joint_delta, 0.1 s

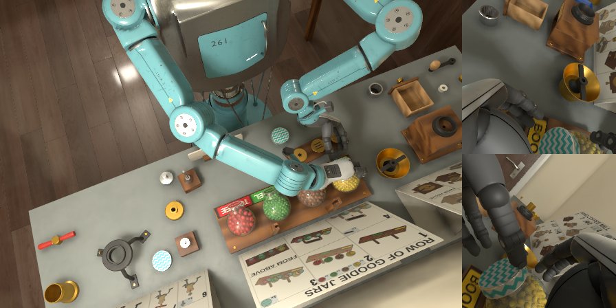R joints 67 -5 -62 43 95 -45 -57, 565 149 932, 8 37 -93, 19 91 37, 69, tips 15 6 125, 21 90 126, 4 89 126. L joints 96 20 -122 113 49 -95 -112, 496 168 942, 88 0 -48, 31 -76 57, 69, tips 16 -5 124, 21 -88 125, 4 -89 125. Torso joints 338. Base. Camera 716 -198 1853, -34 8 -94, 37 93 -6

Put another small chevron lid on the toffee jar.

R500500500500500500500501t500499500i500498500m500501500 L521593593566583538549499t500500500i500500500m500500500
